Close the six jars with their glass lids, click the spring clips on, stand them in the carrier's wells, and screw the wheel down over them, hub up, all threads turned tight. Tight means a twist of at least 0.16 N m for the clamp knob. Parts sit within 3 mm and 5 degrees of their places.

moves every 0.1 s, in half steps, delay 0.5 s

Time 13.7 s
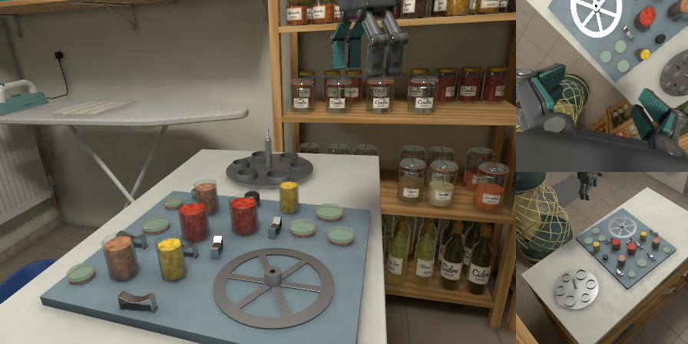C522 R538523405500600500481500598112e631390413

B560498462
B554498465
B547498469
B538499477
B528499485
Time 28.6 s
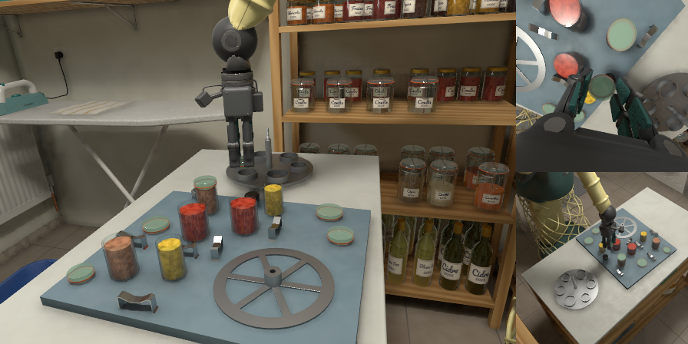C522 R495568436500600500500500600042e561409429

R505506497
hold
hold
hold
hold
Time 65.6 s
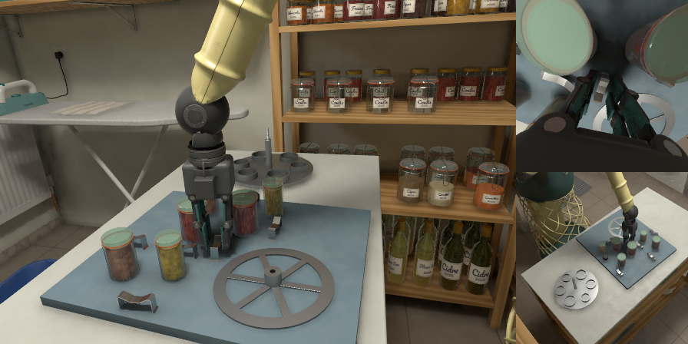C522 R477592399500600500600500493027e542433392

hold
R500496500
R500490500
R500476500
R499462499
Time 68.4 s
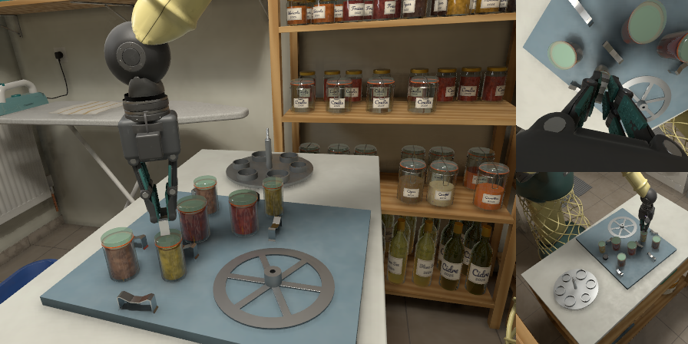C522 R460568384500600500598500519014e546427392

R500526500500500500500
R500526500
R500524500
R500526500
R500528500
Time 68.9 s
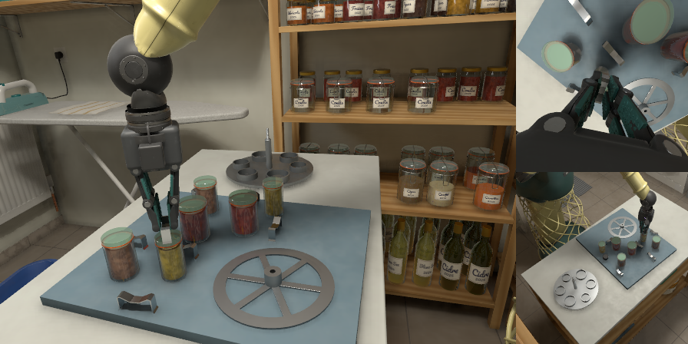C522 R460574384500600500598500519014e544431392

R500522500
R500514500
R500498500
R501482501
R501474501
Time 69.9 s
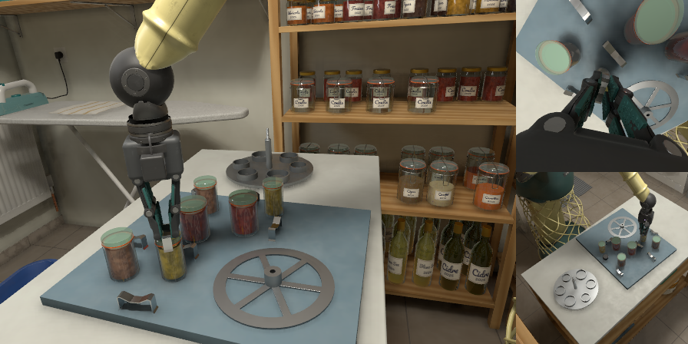C522 R460575384500600500598500519014e544430392

hold
hold
hold
R501502501
R501506501
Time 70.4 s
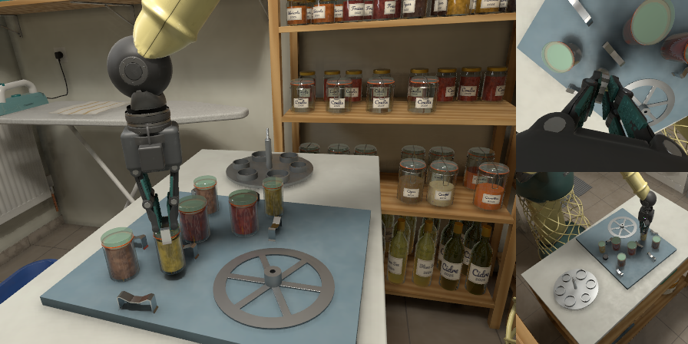C522 R460572384500600500598500519014e545430392

R500512500
R500516500
R501512499
R501506499500500500510
R500502500
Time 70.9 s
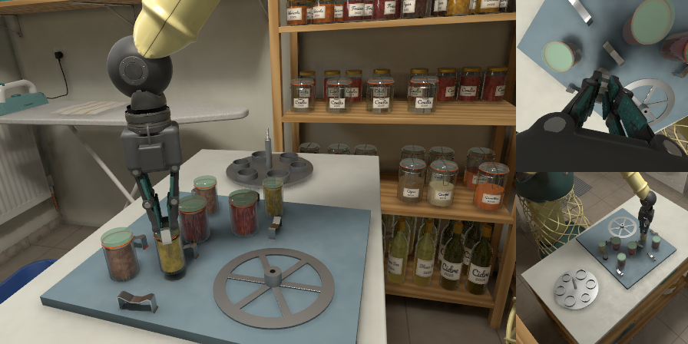C522 R460573384500600500598500519014e544430392

hold
hold
hold
R501496499
R500490497500498500500
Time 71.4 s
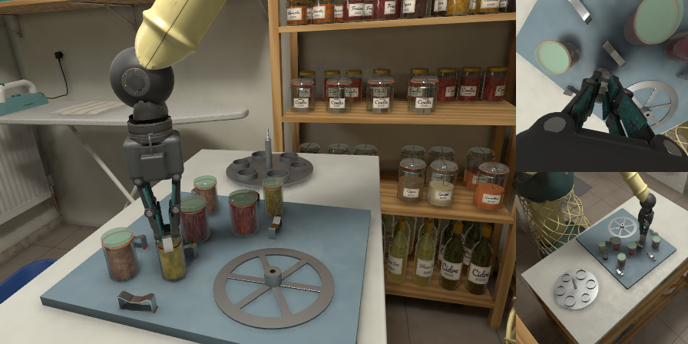C522 R460576384500600500598500519022e543432392

R498484496500494500500
R497478495500490500500
R495476490500486500500
R495476488500480500503
R493480483500472500500
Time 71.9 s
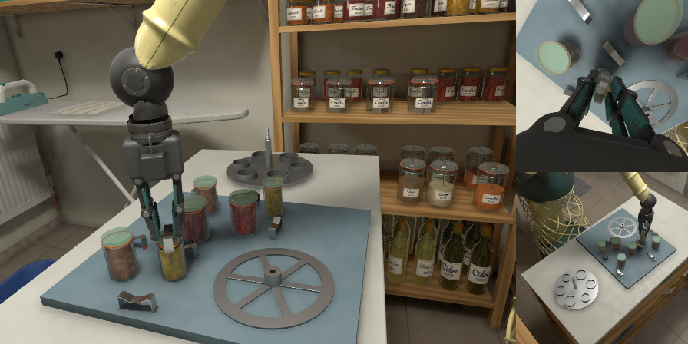C522 R460575384500600500598500520024e543431392

R490486481500468500500
R490496478500466500500
R489502477500464500500
R489506477500462500500
R489510477500462500500e484516518
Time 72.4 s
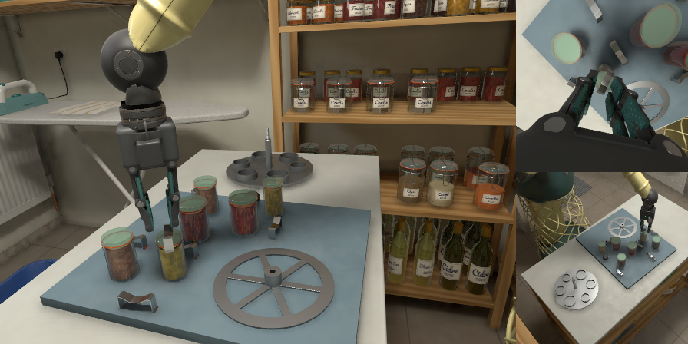C522 R458569381500600500593500536027e545429393

R489510477500462500500
R489508477500462500500
R489508477500464500500
R489508477500464500500
R490514478500464500500
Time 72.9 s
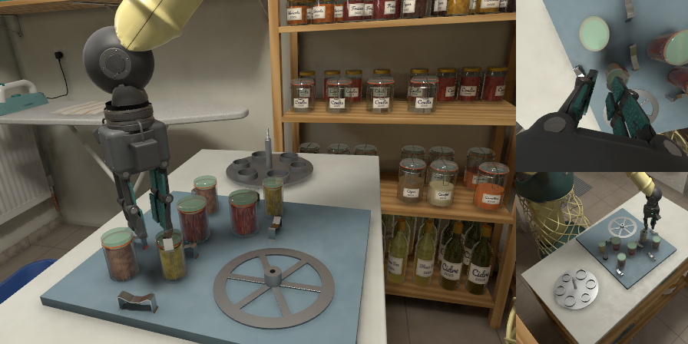C522 R455570375500600500575500566027e542432396

R489518477499464501500
R489524479499466501500
R492530482500470500500
R493532483500474500500
R495532488500480500500
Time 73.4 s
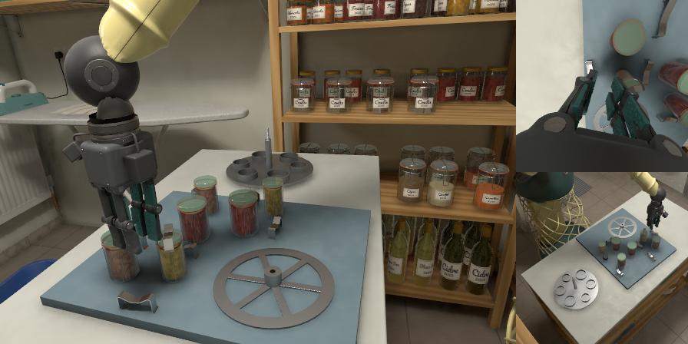C522 R452573369501600500548500588027e538437399

R495528493499488501500
R497522495500492503500
R500516497
R501508499
hold
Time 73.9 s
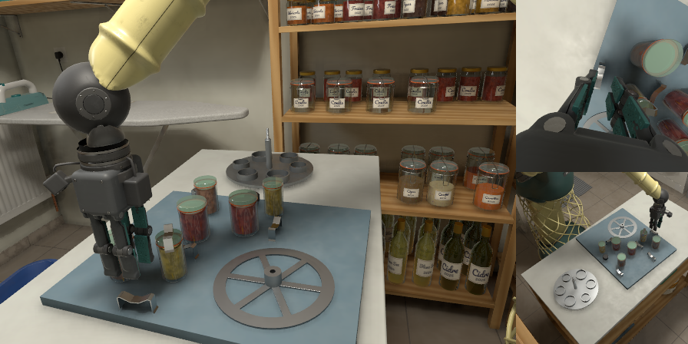C522 R450581364501600500522500597027e533445400

hold
hold
hold
hold
R500508500
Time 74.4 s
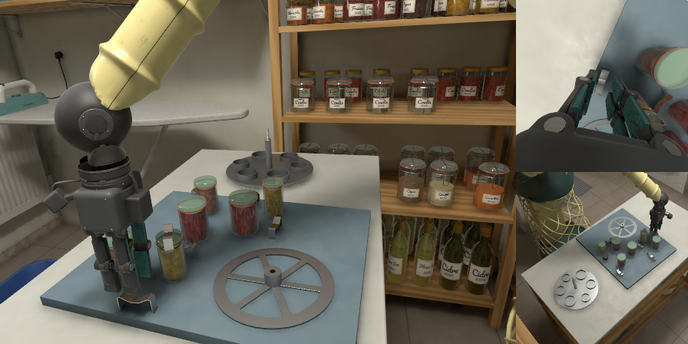C522 R449585363500600500519500598027e532447399

R500518500
R500528500
R500534500
R500526500
R500512500
R500504500
R501502499500500500473
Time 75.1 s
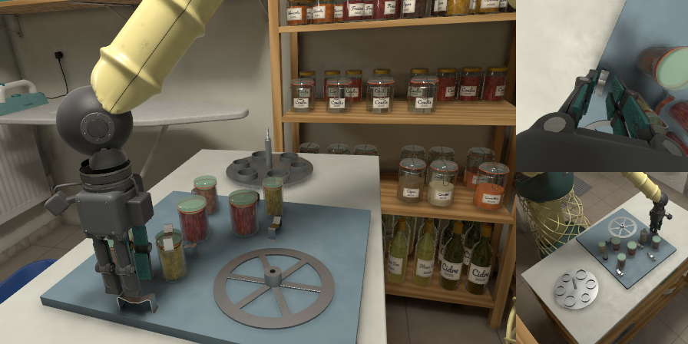C522 R449587363500600500519500598027e531449399

hold
hold
hold
R500498500
R500494500
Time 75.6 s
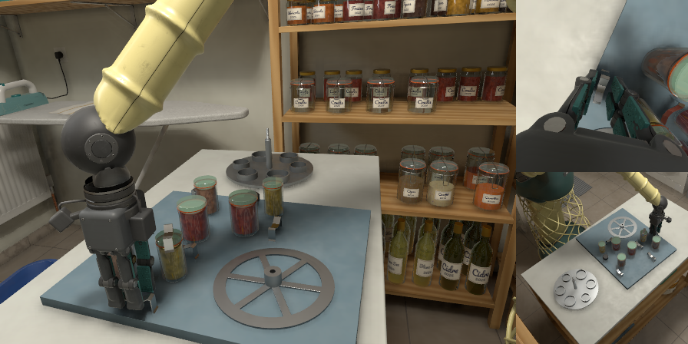C522 R449592363500600500519500598027e530452398

R500488500
R500476500
R499462504e506480514
R495446512
R490436520
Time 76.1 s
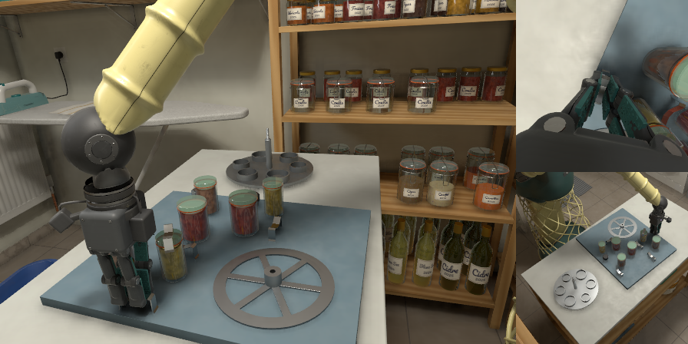C522 R449592363500600500519500598014e530452398

R482430532
R476432542
R471446554
R467460559
R469480556
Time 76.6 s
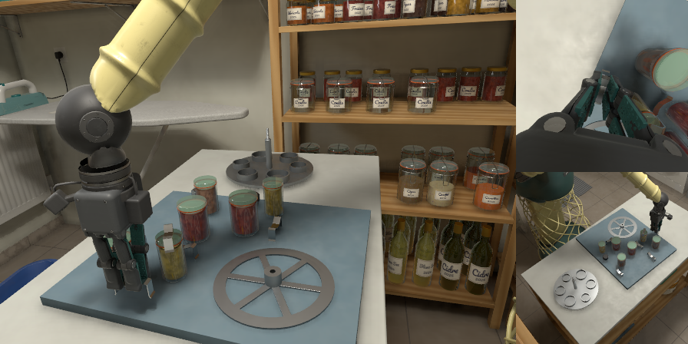C522 R448582365499600500519500598014e533445402

R473494548
R479502535
R487506523
R495506512
R497504503
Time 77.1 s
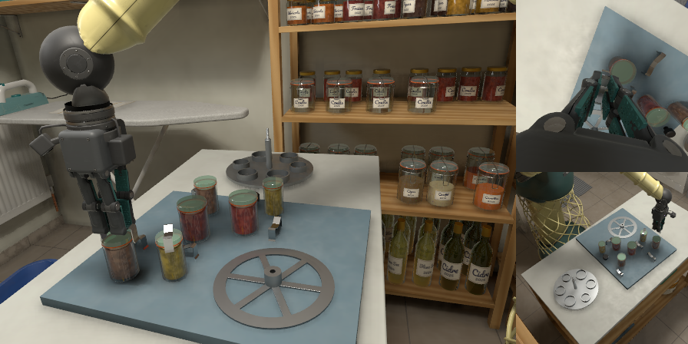C522 R441567378500600500519500598014e534441412

R500502500
hold
R501500499
hold
hold
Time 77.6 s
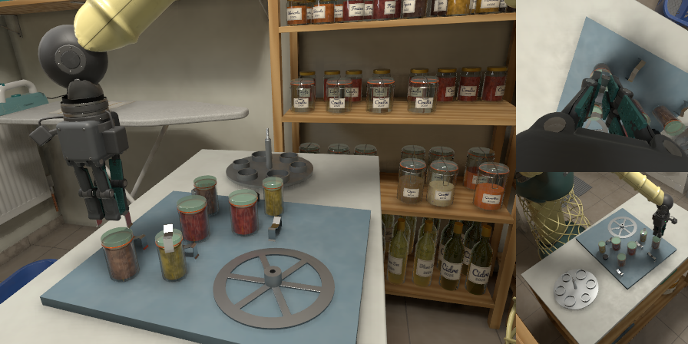C522 R437568386500600500519500598014e532443415

hold
R501506499
R503516497
R501524499
R501526499
R500526500
R500526500500500500500
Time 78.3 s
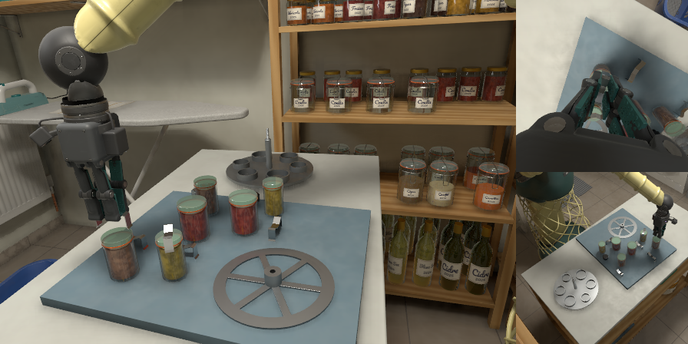C522 R437569385500600500519500598014e532444415

R500524500
R500524500
R500526500
R500528500
R500522500e495512506
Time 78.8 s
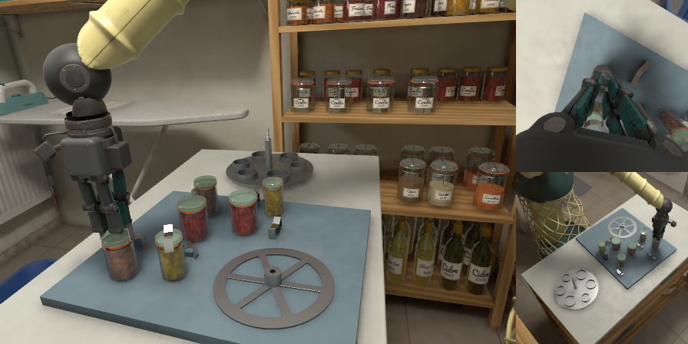C522 R437575385500600500519500598014e530448414

R500514500
R500498500
R501482499
R503474500
R503476500
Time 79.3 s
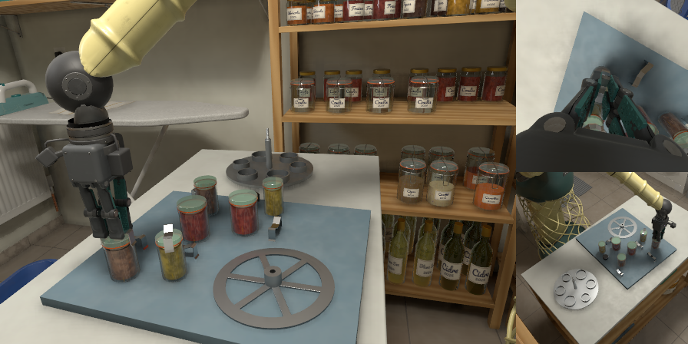C522 R437577385499600500519500598014e530449414

R500488500
R499494499
hold
hold
hold
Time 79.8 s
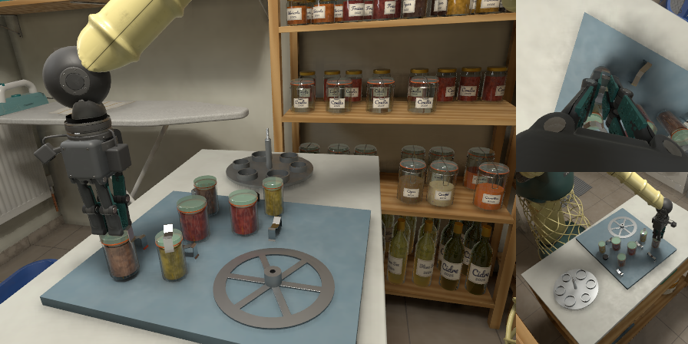C522 R437574385500600500519500598014e531447415

R500498500
hold
R500502500
R500506500
R500512500
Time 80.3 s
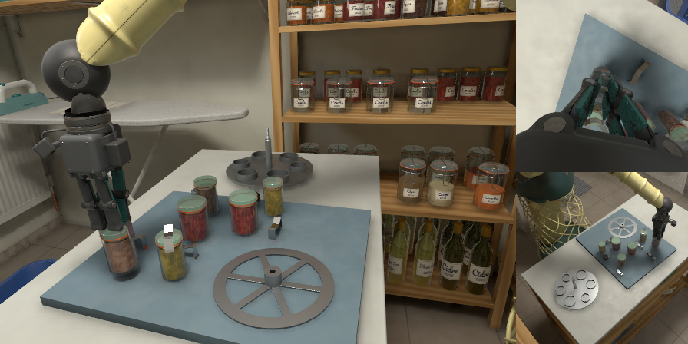C522 R437573385500600500519500598014e531446415

R500514500
R501510499
R503508500500500500510
hold
hold
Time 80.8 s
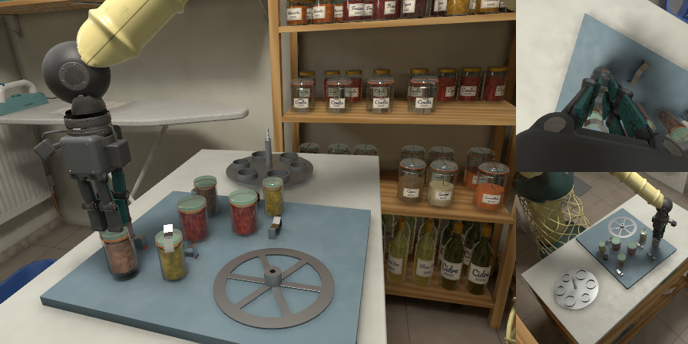C522 R437574385500600500519500598014e531447415

hold
hold
R500498500
R500492500
R499484504500502500500
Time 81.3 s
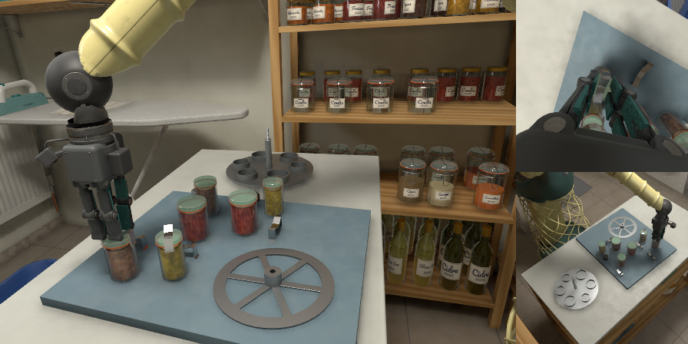C522 R437576385500600500519500598024e530448414

R499478513500504500500
R497478527500506500500
R495482539500508500503
R493494550500512500500
R492508560500514500500
R492526560500514500500
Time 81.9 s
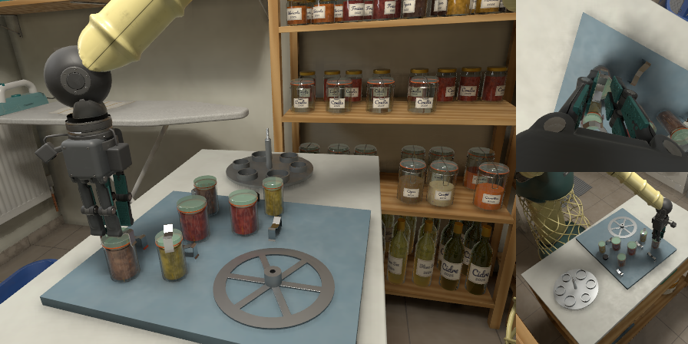C522 R437574386500600500520500598024e531446415

R493538553500514500500
R494544543500512500500
R496542529500508500500
R498532517e489522512
R499522510e493514507
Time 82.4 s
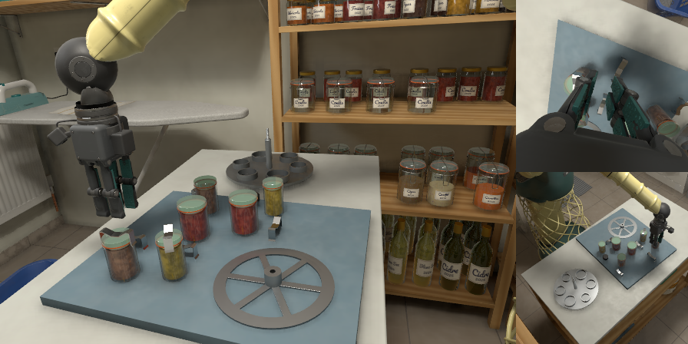C522 R435574400500600500531500595027e531447422

R500512503e496508502
R500506500e499504499
Re500502500
hold
hold
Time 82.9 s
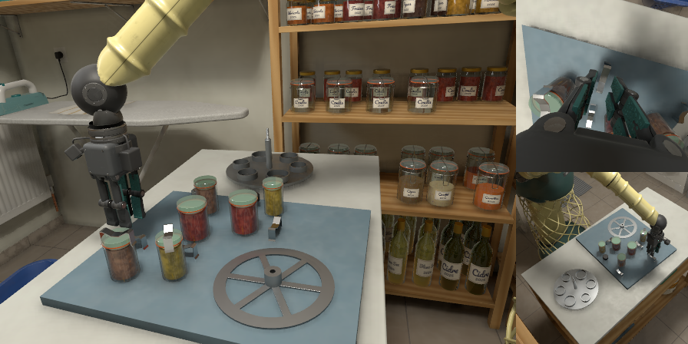C522 R434584408500600499537500593027e528453425

hold
hold
R500506500
R500516500
R500528500
R501534499
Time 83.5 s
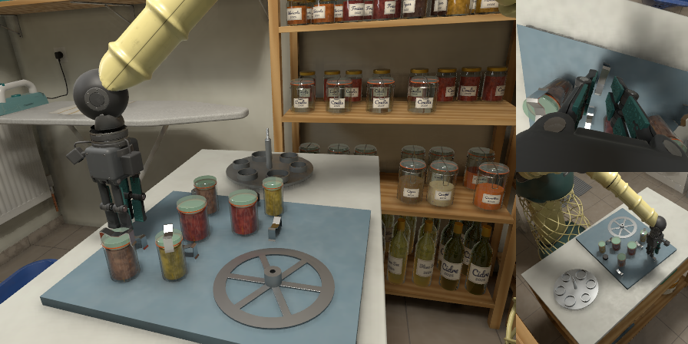C522 R434585408500600500537500593027e528454426

R501526499
R500512500
hold
hold
R500500500500502500473
hold
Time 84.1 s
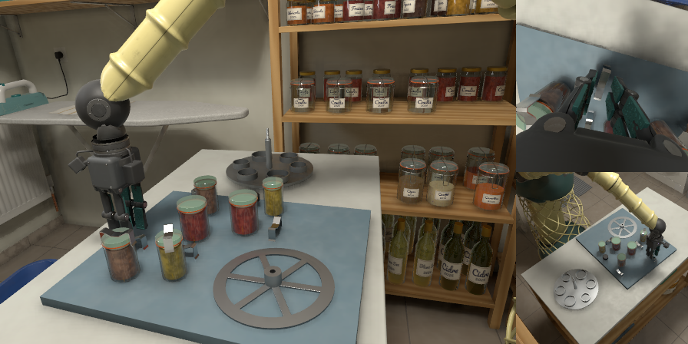C522 R434591408500600500537500593027e526458425

R501500499
hold
hold
R500494500
R500488500
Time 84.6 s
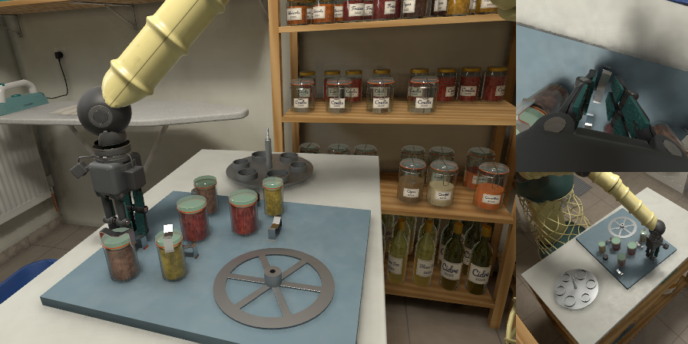C522 R434592408500600500538500593017e526458425

R501474499
R506458500
R514440502
R526432504500502500500
R542428508501504499500e538428512
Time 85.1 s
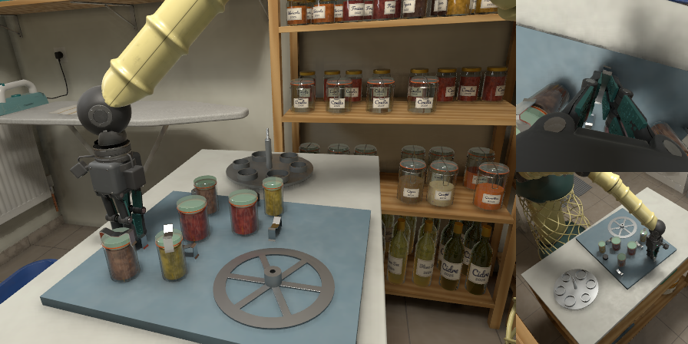C522 R434591408500600500538500593014e526457425

R557434511501506499500
R573448514499508499500
R583466515499508499500
R579484514501508499500
R569496510501508499500
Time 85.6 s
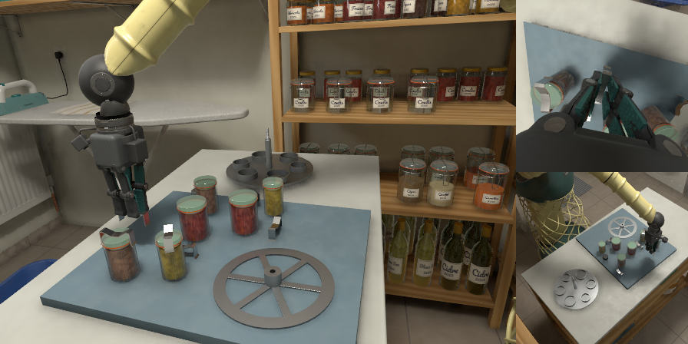C522 R439575409500600500539500592014e533443426

R550502507500506497500
R534504507500504497500
R519506506
R507506501
R501502499
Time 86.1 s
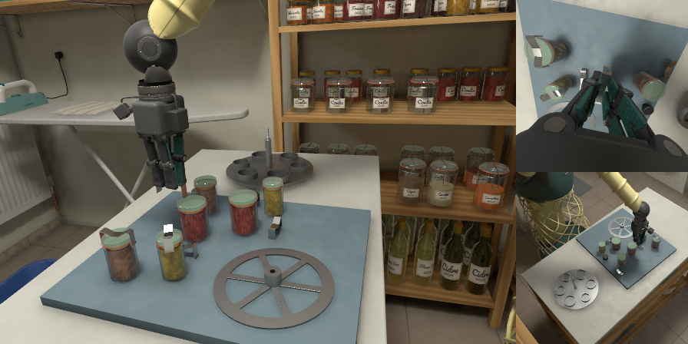C522 R460567412499600500546500589014e545425428

hold
hold
hold
hold
R501506499
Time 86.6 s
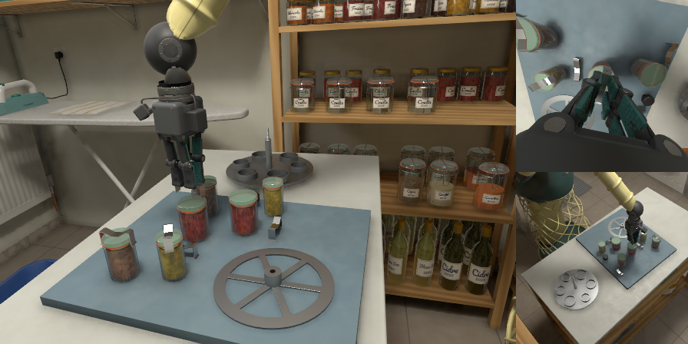C522 R465568413500600500547500588014e546424428

R500516497
R499524499
R500528500
R500526500
R501524499
R501524499
R500524500
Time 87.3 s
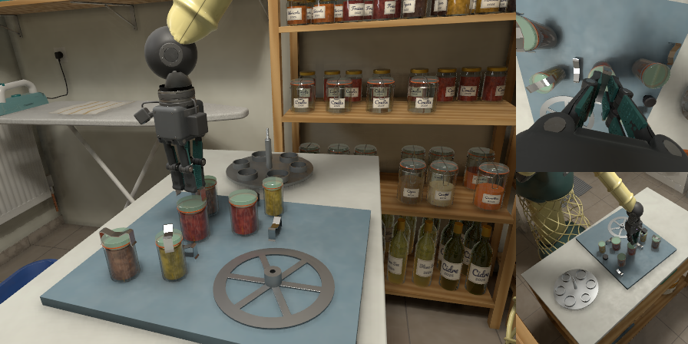C522 R465572413500600500547500588014e545425428

R500528500
R500530500
R500524500
R500514500500500500500
R500498500e503498505
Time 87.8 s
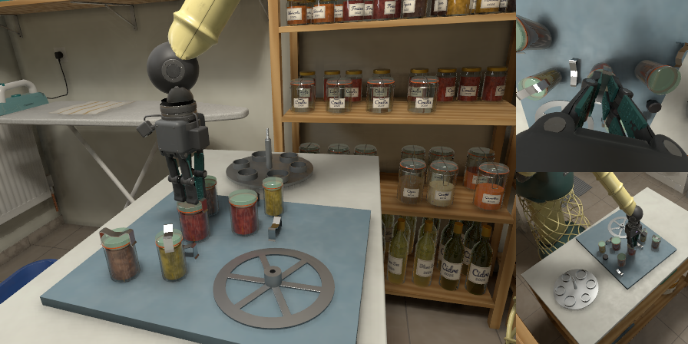C522 R465576413500600500547500588014e542428428

R500482500e509490508
R501476499
R501476499
hold
hold
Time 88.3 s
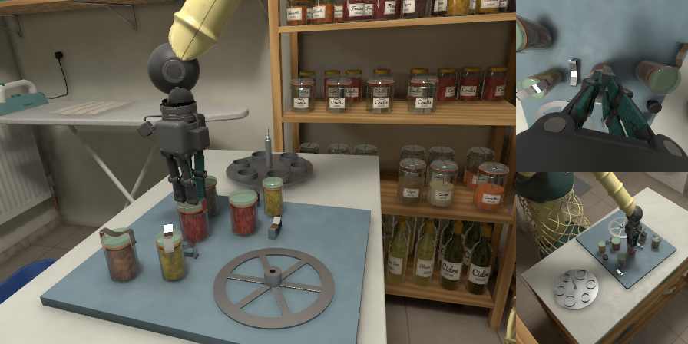C522 R465576413500600500547500588014e543428428

R500496500
hold
R501494499
hold
hold
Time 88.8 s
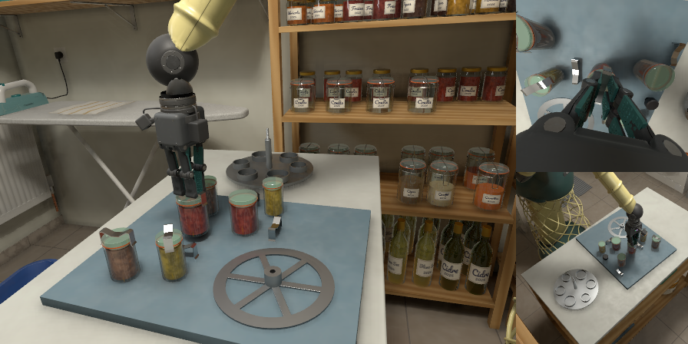C522 R465573413500600500547500588014e544426428

R500500500
R501504499
R501510499
R500514500
R500512500
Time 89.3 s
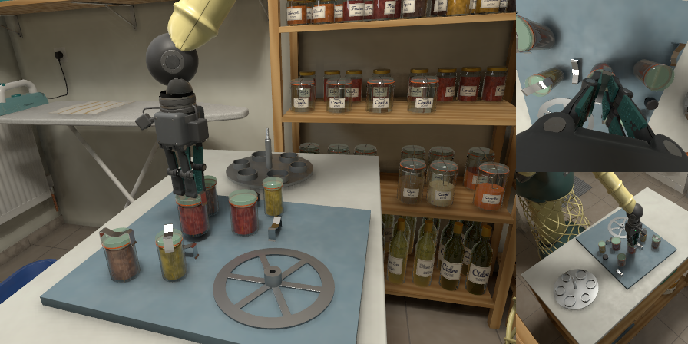C522 R465573413500600500547500588014e545426428

R501508499500500500510
R501502499
hold
hold
hold
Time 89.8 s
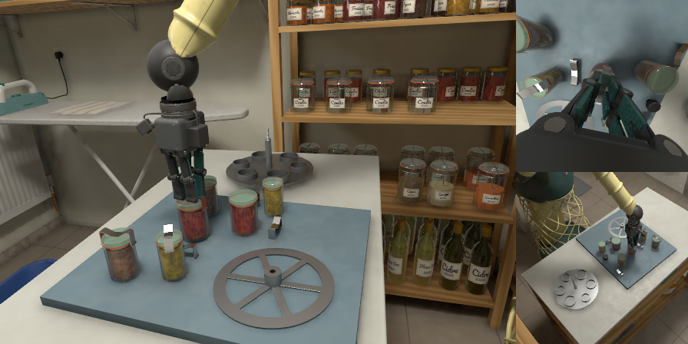C522 R464576413500600500547500588014e543428428

R500498500
R501492499
R500482494
R498472490500496500500
R495468479500492500500
R491472468500490500497
R489484461500488500500
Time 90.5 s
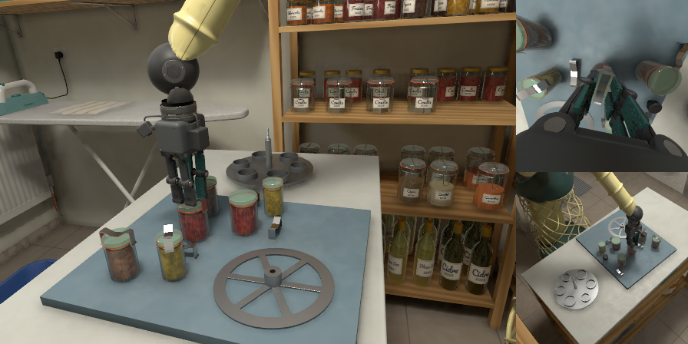C522 R465576413500600500547500588024e543428428

R488498457500486500500
R489520458500486500500
R489536461500488500500
R493546472500490500500
R496546483500494500500
